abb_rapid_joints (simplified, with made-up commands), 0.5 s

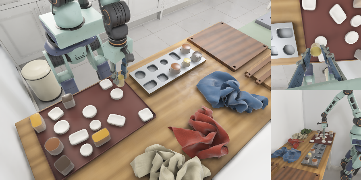R joints -15 22 -13 122 7 37 -13, 428 20 106, 0 -1 -100, 17 -99 1, 36. Torso joints 399. Base. Camera 868 -256 669, -48 40 -78, 62 79 2
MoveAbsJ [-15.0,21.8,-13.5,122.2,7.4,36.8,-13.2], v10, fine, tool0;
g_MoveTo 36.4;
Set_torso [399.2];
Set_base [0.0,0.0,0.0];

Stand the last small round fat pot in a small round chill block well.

MoveAbsJ [-29.6,24.1,-10.4,117.9,6.5,38.6,5.3], v300, fine, tool0;
g_MoveTo 0.0;
